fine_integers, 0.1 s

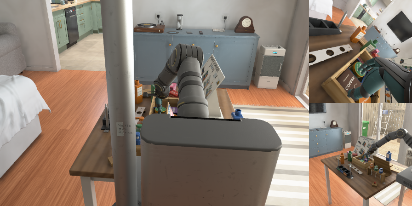R 627 128 96, 1 -1 -100, 100 8 0, 54, tips 12 4 104, 18 70 105, 3 70 105. Base. Camera -500 57 692, 89 8 -44, 9 -100 1
62695,12818,9648,21202,23051,-42,5352,1158,401,10422,1765,7033,10539,321,6992,10533,0,0,0

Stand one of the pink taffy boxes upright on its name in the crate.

62687,12784,10495,21203,23052,-43,5317,1141,347,10438,1760,7060,10534,326,6958,10535,0,-1,1
